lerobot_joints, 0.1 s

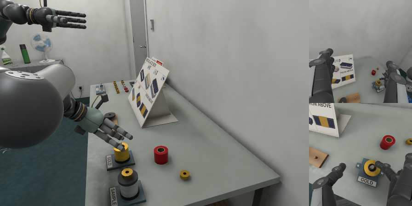R joints 53 75 -72 142 -64 -60 -121, 461 -308 109, 67 -11 -73, -16 -99 0, 73, tips 0 -46 145, 23 102 129, 0 44 147, -23 97 134. L joints 88 48 -62 134 -39 -25 -155, 516 -43 491, 59 -79 -15, -80 -60 2, 126, tips 0 76 145, 23 -74 147, 0 -74 147, -23 -74 147. Torso joints 728. Base. Camera 131 -853 476, 65 65 -39, 69 -72 -5
{"right_j1.pos": 53.2, "right_j2.pos": 74.6, "right_j3.pos": -72.3, "right_j4.pos": 141.6, "right_j5.pos": -63.7, "right_j6.pos": -59.7, "right_j7.pos": -121.2, "right_grip.pos": 58, "right_thumb_x.pos": 0.0, "right_thumb_y.pos": -46.4, "right_thumb_z.pos": 144.9, "right_index_x.pos": 23.0, "right_index_y.pos": 102.2, "right_index_z.pos": 129.4, "right_middle_x.pos": 0.0, "right_middle_y.pos": 44.4, "right_middle_z.pos": 146.7, "right_ring_x.pos": -23.0, "right_ring_y.pos": 97.3, "right_ring_z.pos": 133.8, "left_j1.pos": 87.5, "left_j2.pos": 48.0, "left_j3.pos": -61.8, "left_j4.pos": 134.2, "left_j5.pos": -39.2, "left_j6.pos": -25.0, "left_j7.pos": -155.4, "left_grip.pos": 100, "left_thumb_x.pos": 0.0, "left_thumb_y.pos": 75.7, "left_thumb_z.pos": 144.9, "left_index_x.pos": 23.0, "left_index_y.pos": -74.1, "left_index_z.pos": 146.5, "left_middle_x.pos": 0.0, "left_middle_y.pos": -74.1, "left_middle_z.pos": 146.5, "left_ring_x.pos": -23.0, "left_ring_y.pos": -74.1, "left_ring_z.pos": 146.5, "t1.pos": 728.0, "forward.pos": 0.0, "left.pos": 0.0, "turn_left.pos": 0.0}

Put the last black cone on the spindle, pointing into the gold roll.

{"right_j1.pos": 63.6, "right_j2.pos": 63.4, "right_j3.pos": -78.3, "right_j4.pos": 138.6, "right_j5.pos": -77.3, "right_j6.pos": -57.3, "right_j7.pos": -109.9, "right_grip.pos": 59, "right_thumb_x.pos": 0.0, "right_thumb_y.pos": -46.5, "right_thumb_z.pos": 144.9, "right_index_x.pos": 23.0, "right_index_y.pos": 102.3, "right_index_z.pos": 129.3, "right_middle_x.pos": 0.0, "right_middle_y.pos": 44.6, "right_middle_z.pos": 146.7, "right_ring_x.pos": -23.0, "right_ring_y.pos": 102.6, "right_ring_z.pos": 129.5, "left_j1.pos": 87.7, "left_j2.pos": 48.1, "left_j3.pos": -61.7, "left_j4.pos": 134.3, "left_j5.pos": -39.3, "left_j6.pos": -24.9, "left_j7.pos": -155.2, "left_grip.pos": 100, "left_thumb_x.pos": 0.0, "left_thumb_y.pos": 75.8, "left_thumb_z.pos": 144.9, "left_index_x.pos": 23.0, "left_index_y.pos": -74.1, "left_index_z.pos": 146.5, "left_middle_x.pos": 0.0, "left_middle_y.pos": -74.1, "left_middle_z.pos": 146.5, "left_ring_x.pos": -23.0, "left_ring_y.pos": -74.1, "left_ring_z.pos": 146.5, "t1.pos": 727.3, "forward.pos": 0.1, "left.pos": 0.0, "turn_left.pos": 0.0}
